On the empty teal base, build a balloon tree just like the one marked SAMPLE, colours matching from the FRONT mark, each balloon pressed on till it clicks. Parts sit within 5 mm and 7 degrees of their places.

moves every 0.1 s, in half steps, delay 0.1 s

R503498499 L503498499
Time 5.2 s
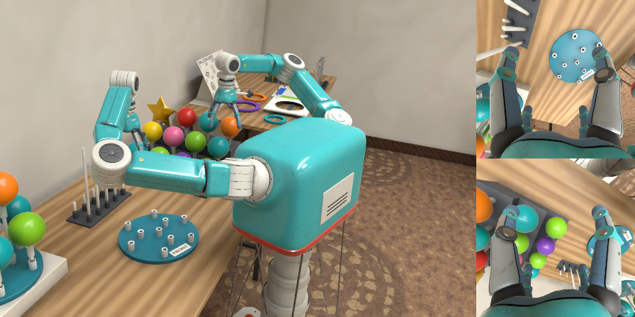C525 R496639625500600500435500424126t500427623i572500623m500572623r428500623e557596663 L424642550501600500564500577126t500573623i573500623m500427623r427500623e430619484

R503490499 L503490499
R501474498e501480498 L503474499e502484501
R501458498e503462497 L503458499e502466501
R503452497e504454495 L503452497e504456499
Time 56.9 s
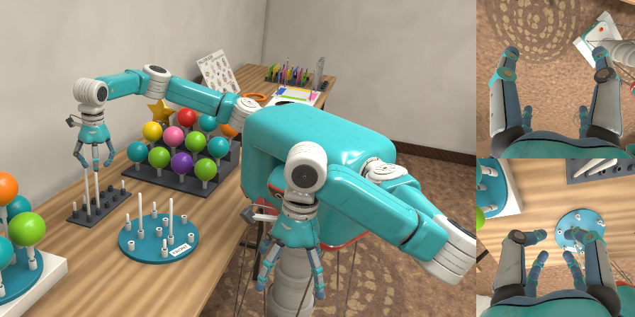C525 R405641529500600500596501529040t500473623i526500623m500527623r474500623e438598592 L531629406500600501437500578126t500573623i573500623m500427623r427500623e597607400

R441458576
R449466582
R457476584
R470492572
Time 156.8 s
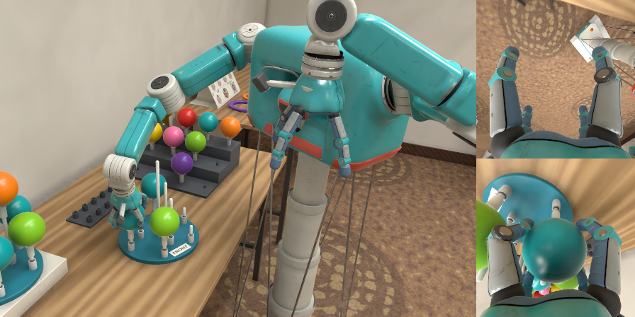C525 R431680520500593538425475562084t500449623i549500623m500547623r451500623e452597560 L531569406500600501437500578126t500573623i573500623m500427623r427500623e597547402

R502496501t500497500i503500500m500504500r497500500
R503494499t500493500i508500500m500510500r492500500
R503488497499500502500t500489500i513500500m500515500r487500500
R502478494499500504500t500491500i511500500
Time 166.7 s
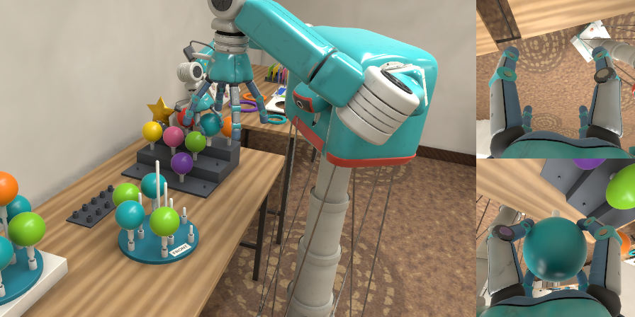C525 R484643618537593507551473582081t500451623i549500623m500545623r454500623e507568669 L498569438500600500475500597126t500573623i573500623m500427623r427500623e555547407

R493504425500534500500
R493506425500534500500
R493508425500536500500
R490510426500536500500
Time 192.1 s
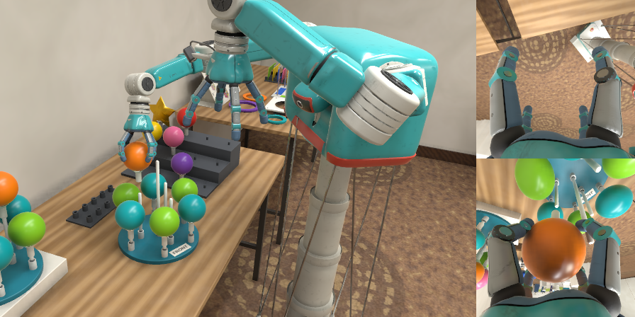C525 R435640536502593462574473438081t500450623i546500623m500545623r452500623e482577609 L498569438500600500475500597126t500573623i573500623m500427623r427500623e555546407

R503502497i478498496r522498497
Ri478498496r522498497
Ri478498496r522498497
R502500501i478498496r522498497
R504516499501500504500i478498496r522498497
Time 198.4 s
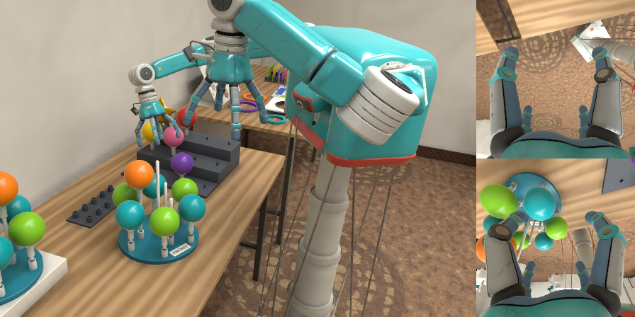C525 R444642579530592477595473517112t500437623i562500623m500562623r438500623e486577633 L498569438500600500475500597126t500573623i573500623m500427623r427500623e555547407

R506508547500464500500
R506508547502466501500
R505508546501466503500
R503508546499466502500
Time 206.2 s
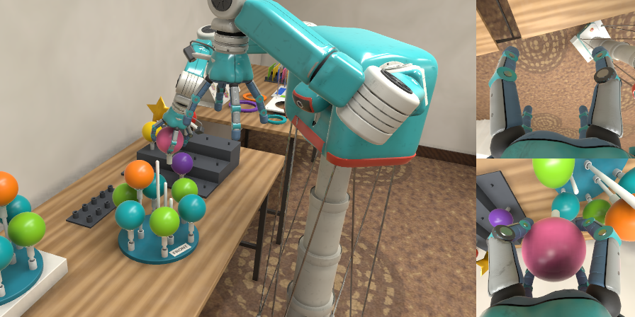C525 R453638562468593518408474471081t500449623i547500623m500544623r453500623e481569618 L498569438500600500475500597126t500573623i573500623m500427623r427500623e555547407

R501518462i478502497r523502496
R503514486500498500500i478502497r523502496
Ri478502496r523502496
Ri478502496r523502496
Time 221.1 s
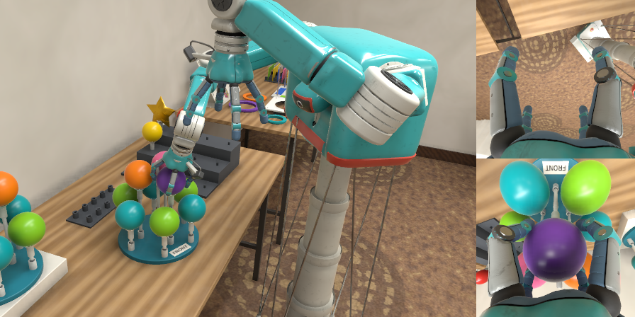C525 R459654530473593525404475493081t500451623i547500623m500546623r453500623e488580583 L498569438500600500475500597126t500573623i573500623m500427623r427500623e555547407

Rt500511499i483498498m503485498r516498498
Rt500504500i494499500m501495500r506499500
R500496500t500499500i501500500m500501500r499500500
Rt500498500i502500500m500502500r498500500
Rt500497500i503500500m500503500r497500500
Rt500496500i504500500m500504500r496500500
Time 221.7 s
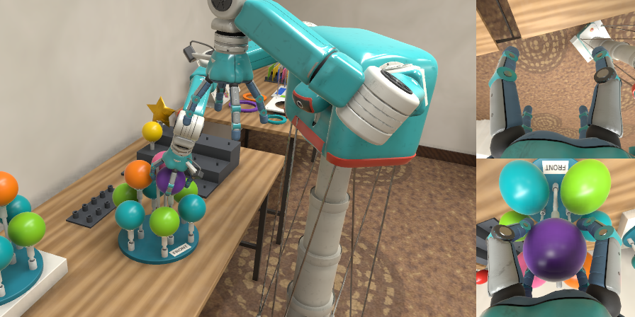C525 R459653530474593525404475493086t500449623i549500623m500548623r450500623e488580583 L498569438500600500475500597126t500573623i573500623m500427623r427500623e555547407

Rt500495500i506500500m500507500r494500500
R504494501t500497500r496500500
R504492499i503500500m500504500
R505482498
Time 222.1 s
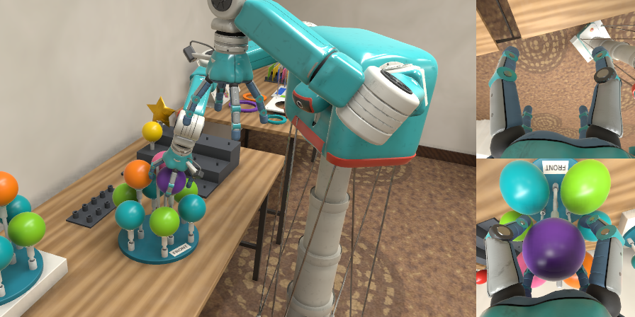C525 R459653530473593525404474493096t500445623i555500623m500554623r445500623e488580583 L498569438500600500475500597126t500573623i573500623m500427623r427500623e555547407

R508472495
R512466491
R513460492
R516446497e492480510
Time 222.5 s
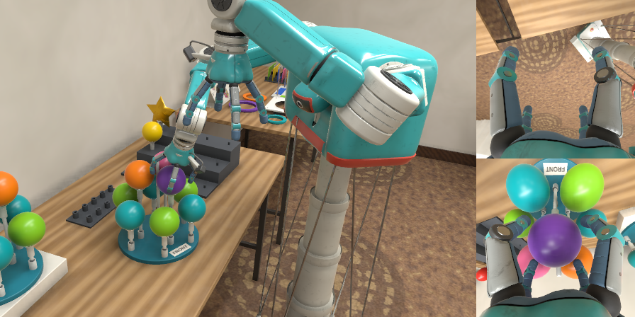C525 R461647528473593525404474493097t500445623i555500623m500555623r445500623e487577583 L498569438500600500475500597126t500573623i573500623m500427623r427500623e555547407

R517434506498502499500
R515434535500510500500
R513440564500518500500
R509452586500524500500
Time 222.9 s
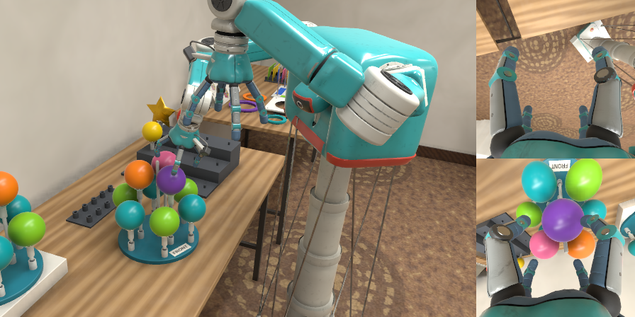C525 R464634533474593526403474497097t500445623i555500623m500555623r445500623e484571588 L498569438500600500475500597126t500573623i573500623m500427623r427500623e555547407

R505464598500528500500
R502472601500530500500e490478588
R501476603502530501500e495468585
R499482604503530499500e501474585
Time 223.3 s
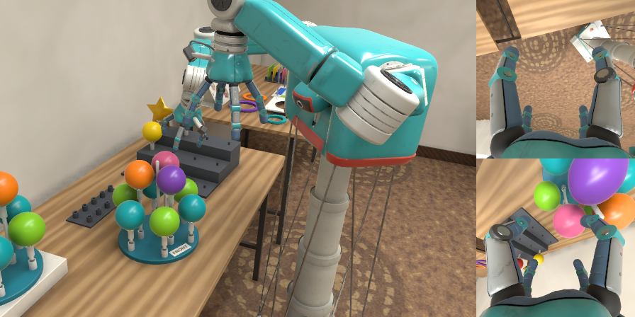C525 R465627554480593530405474518097t500445623i555500623m500555623r445500623e480566607 L498569438500600500475500597126t500573623i573500623m500427623r427500623e555547407

R497484603501530498500e507484586
R497484603500530500500e513482588
R494484604500530500500e519484588
R495484602501530498500
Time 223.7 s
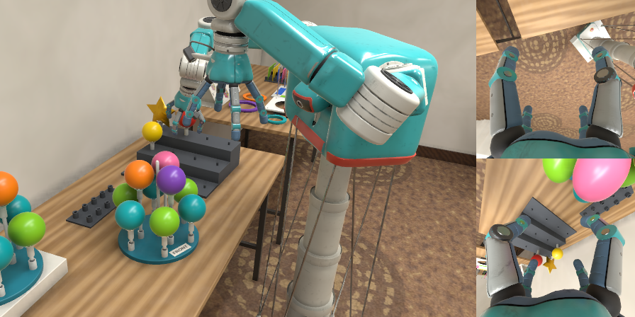C525 R464624577487593534412474539097t500445623i555500623m500555623r445500623e482561627 L498569438501600500475500597126t500573623i573500623m500427623r427500623e555546406

R492484604501530498500
R492486604502528501500
R492484604502526501500
R497484603500518500500
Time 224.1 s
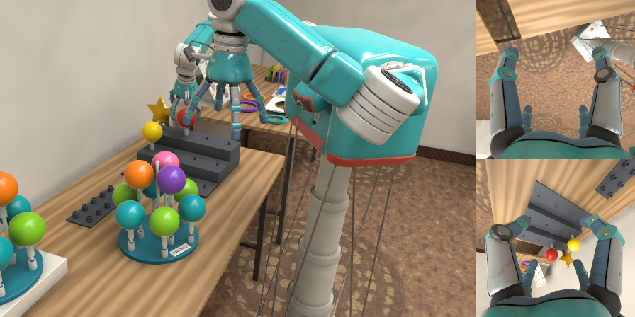C525 R463621600496593536422474557097t500445623i555500623m500555623r445500623e488557645 L498569438500600500475500597126t500573623i573500623m500427623r427500623e555546407

R497484603500510500500
R499484604
R499482604
R499484602500500500500
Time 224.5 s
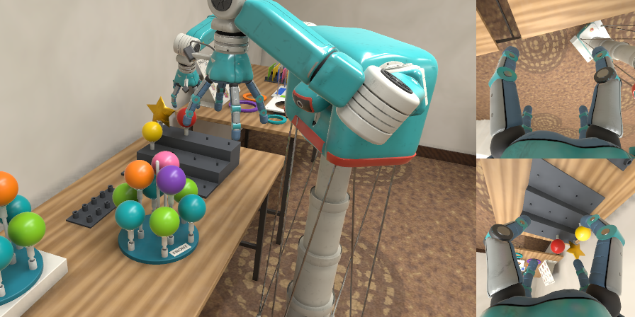C525 R462618623498593536426474563097t500445623i555500623m500555623r445500623e499553661 L498569438500600500475500597126t500573623i573500623m500427623r427500623e555546407

R499484602
R499486602
R501490598
R502498582
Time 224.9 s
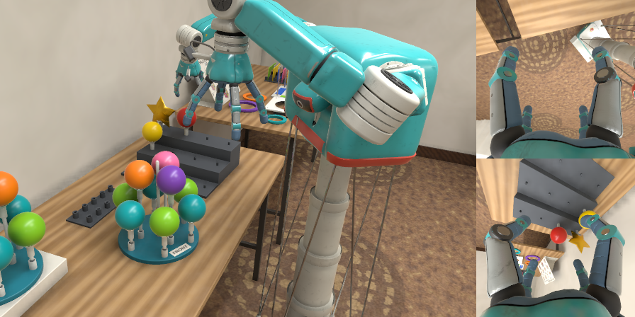C525 R462615645498593536426474563097t500445623i555500623m500555623r445500623e513547672 L498569438500600500475500597126t500573623i573500623m500427623r427500623e555546407

R502502560
R502502530
R501500509
hold
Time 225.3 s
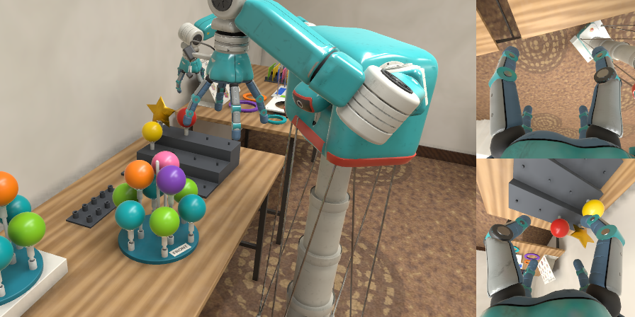C525 R462616656498593536426474563097t500445623i555500623m500555623r445500623e519545676 L498569438500600500475500597126t500573623i573500623m500427623r427500623e555546407

hold
B501500501
B507500511
B517500528
R493498495 B527501546
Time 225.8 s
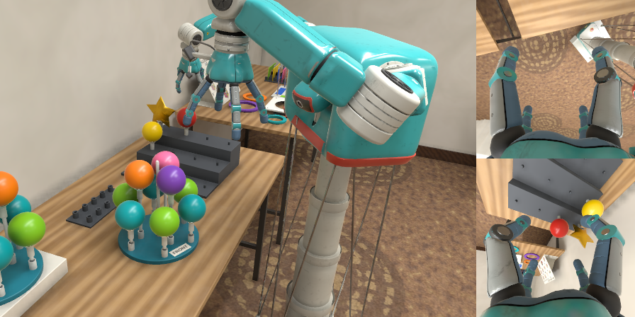C525 R460616655498593536426474562097t500445623i555500623m500555623r445500623e517545676 L498569437500600500474500597126t500573623i573500623m500427623r427500623e555546406

L494502494 B533501557
B533501559
B529503550
B520505526
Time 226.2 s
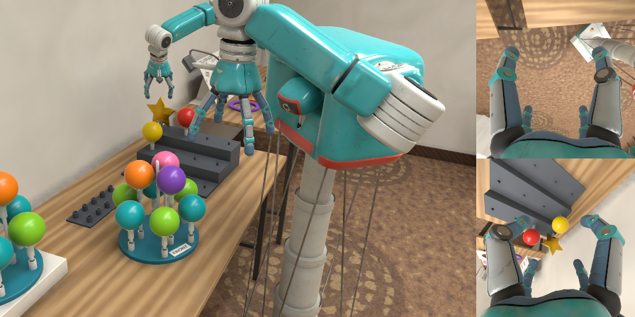C525 R430616630492593536417474549097t500445623i555500623m500555623r445500623e484545660 L502569421501600500459500591126t500573623i573500623m500427623r427500623e565546400

R505496504 B509507499
L504496506
R510496508
hold
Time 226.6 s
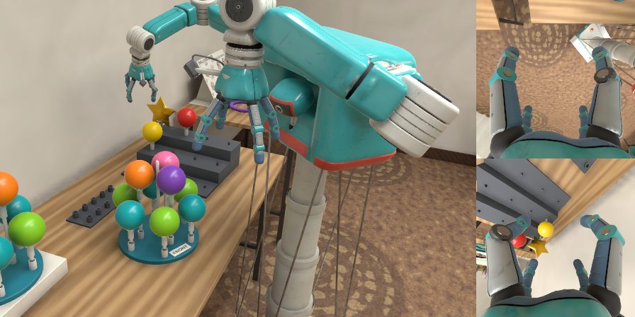C525 R422616622491593535415474546097t500445623i555500623m500555623r445500623e474545654 L503569417500600500455500589126t500573623i573500623m500427623r427500623e566546398

hold
hold
hold
hold
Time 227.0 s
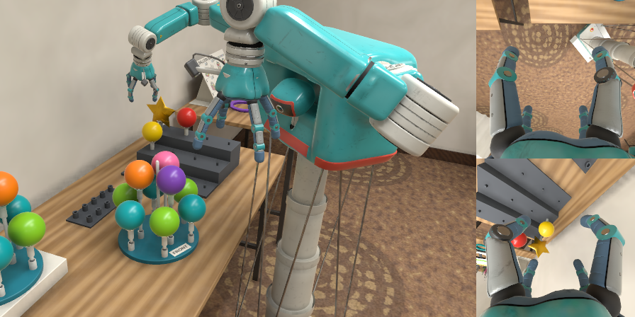C525 R422616622491593535415474546097t500445623i555500623m500555623r445500623e474545654 L503569417500600500455500589126t500573623i573500623m500427623r427500623e566546398

hold
hold
B500500500
R502506501e499512502 L502504501e500508500
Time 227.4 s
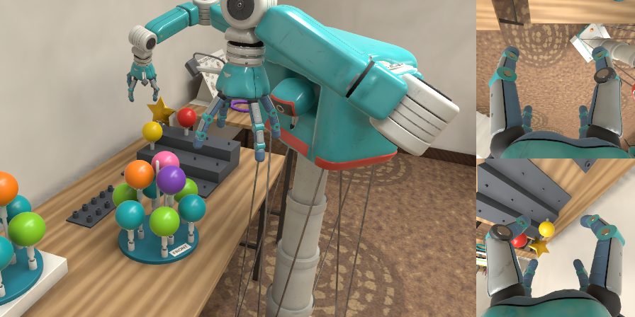C525 R422616622491593535415474546097t500445623i555500623m500555623r445500623e474545654 L503569417500600500455500589126t500573623i573500623m500427623r427500623e566546398

R502516501e501528503 L502516501e500520500
R502528501e501542503 L502528501e498532499
R500538500e501548503 L502538501e500540500
R501548503e499552502 L502548501e503546499
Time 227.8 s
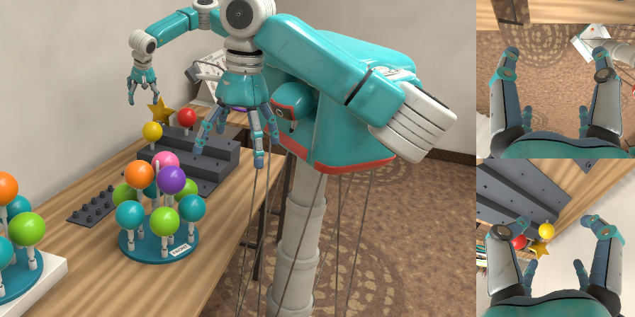C525 R422620622491593535415474546097t500445623i555500623m500555623r445500623e474551655 L503573417500600500455500589126t500573623i573500623m500427623r427500623e566551398

R502548501e499554502 L502550501e503548499
R502544501e499552502 L502544501e500546500
R502540501e499550502 L502540501e500544500
R502540501e499546502 L502538501e500542500
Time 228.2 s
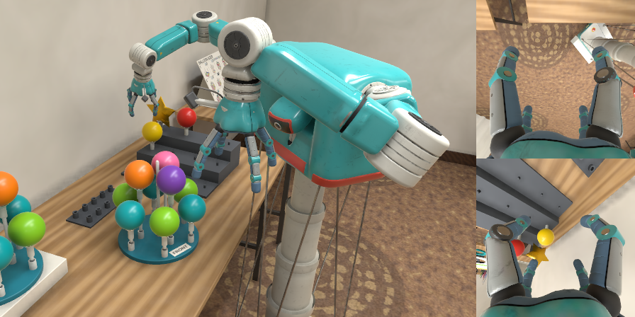C525 R422632622491593535415474546097t500445623i555500623m500555623r445500623e474565655 L503585417500600500455500589126t500573623i573500623m500427623r427500623e566563398

R502536501e500542500 L502534501e500538500
R500538500e499546502 L502538501e500542500
R500536500e499546502 L502538501e500540500
R502536501e500544500 L500536500e500538500
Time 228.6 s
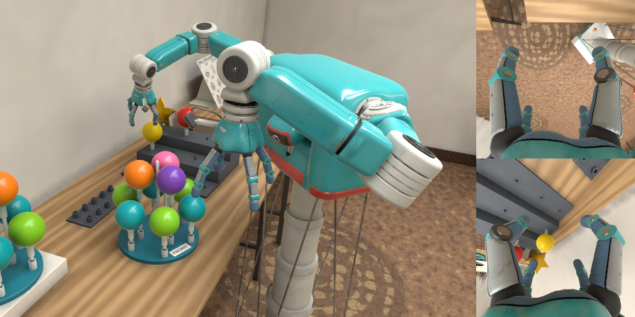C525 R422640622491593535415474546097t500445623i555500623m500555623r445500623e474572656 L503593417500600500455500589126t500573623i573500623m500427623r427500623e566570398

R502538501e499546502 L500538500e497542501
R502540501e499546502 L502540501e498544499
R502534501e500540500 L502534501e500536500
R502534501e500542500 L502532501e500536500
